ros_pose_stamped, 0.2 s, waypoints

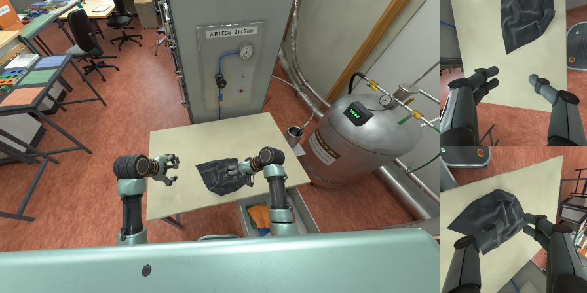R 415 -74 937, 7 57 -82, 4 82 57, 32, tips 0 -25 145, 12 24 147, -12 24 146. L 427 179 1009, 38 -25 -89, -92 -1 -39, 50, tips 0 35 145, 12 -33 147, -12 -33 146. Base. Head -3 55. Camera 123 -3 1606, 57 -3 -82, -5 -100 0
right_pose: {position: {x: 0.4145, y: -0.0737, z: 0.9367}, orientation: {x: 0.029, y: 0.953, z: 0.300, w: 0.025}}
right_gripper: {position: 0.0321}
right_thumb: {thumb_x: 0.0000, thumb_y: -0.0252, thumb_z: 0.1452}
right_index: {index_x: 0.0115, index_y: 0.0241, index_z: 0.1466}
right_middle: {middle_x: -0.0115, middle_y: 0.0239, middle_z: 0.1461}
left_pose: {position: {x: 0.4270, y: 0.1790, z: 1.0094}, orientation: {x: -0.671, y: 0.702, z: -0.231, w: 0.052}}
left_gripper: {position: 0.0505}
left_thumb: {thumb_x: 0.0000, thumb_y: 0.0345, thumb_z: 0.1453}
left_index: {index_x: 0.0115, index_y: -0.0330, index_z: 0.1467}
left_middle: {middle_x: -0.0115, middle_y: -0.0330, middle_z: 0.1465}
base: {forward: 0.0000, left: 0.0000, turn_left: 0.000}
head: {pan: -0.051, tilt: 0.960}

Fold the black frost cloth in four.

right_pose: {position: {x: 0.4317, y: -0.0787, z: 0.9275}, orientation: {x: 0.099, y: 0.954, z: 0.282, w: 0.019}}
right_gripper: {position: 0.0328}
right_thumb: {thumb_x: 0.0000, thumb_y: -0.0261, thumb_z: 0.1456}
right_index: {index_x: 0.0115, index_y: 0.0240, index_z: 0.1467}
right_middle: {middle_x: -0.0115, middle_y: 0.0245, middle_z: 0.1464}
left_pose: {position: {x: 0.4385, y: 0.1696, z: 0.9924}, orientation: {x: -0.684, y: 0.692, z: -0.227, w: 0.040}}
left_gripper: {position: 0.0374}
left_thumb: {thumb_x: 0.0000, thumb_y: 0.0236, thumb_z: 0.1433}
left_index: {index_x: 0.0115, index_y: -0.0250, index_z: 0.1457}
left_middle: {middle_x: -0.0115, middle_y: -0.0250, middle_z: 0.1455}
base: {forward: 0.0000, left: 0.0001, turn_left: 0.000}
head: {pan: -0.053, tilt: 0.961}
